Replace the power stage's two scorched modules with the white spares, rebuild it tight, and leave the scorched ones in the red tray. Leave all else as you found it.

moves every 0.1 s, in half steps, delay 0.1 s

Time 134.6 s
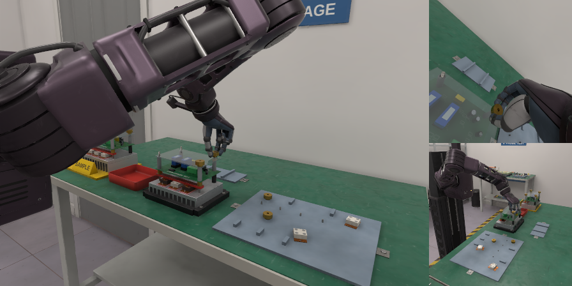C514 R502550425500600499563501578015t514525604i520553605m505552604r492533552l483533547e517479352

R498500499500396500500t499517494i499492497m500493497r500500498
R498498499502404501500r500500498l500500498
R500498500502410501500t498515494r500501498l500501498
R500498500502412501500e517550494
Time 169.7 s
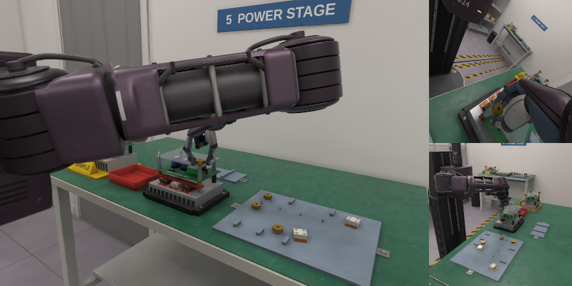C514 R494551407501600500405501533022t512523604i520557606m505557605r492536547l482535543e529500340

R495498501500610500500e495438441
R495496501502592501500t500499500r500500501l500499501
R496498500502580501500r500498505l500498504
R497498498500578500500r500499504l501497504e483454493
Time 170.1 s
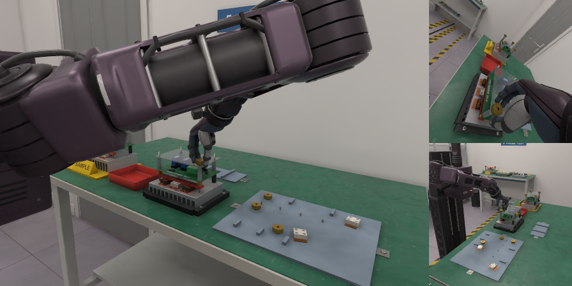C514 R493551407501600500449500586025t512521604i520559606m505558605r492535548l481535543e529490329

R496498500499578502500l501499504e496488500
R497498501500580500500i500499500r500500502e508522507
R499500502500590500500t501499500l500500502e508530526
R501500503503606499500r500500502
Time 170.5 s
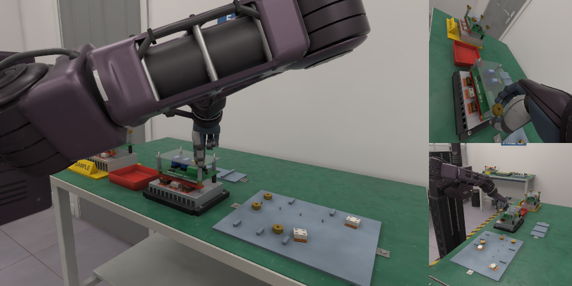C514 R493551407500600499499501600025t512521604i520559606m505558605r492534552l482533548e527486329

R498498503503620499500r500500502l500500502e468468586
R495498504503624499500e438428605
R496498502500624500500r500500502e406400612
R499498502498624499500e380394608
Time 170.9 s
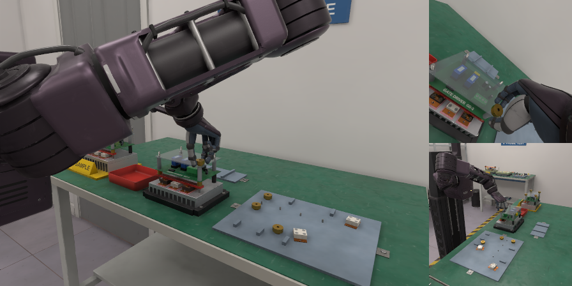C514 R493551407499600500562500578025t513520604i520558606m505558605r492534554l482533550e522482343

R501498498498626499500t500505500i500494500m500496501e363404598
R501498498499626497500e381442583
R498496499501602498500m500495500e418476561
R497498501500558500500t500501499m500499499
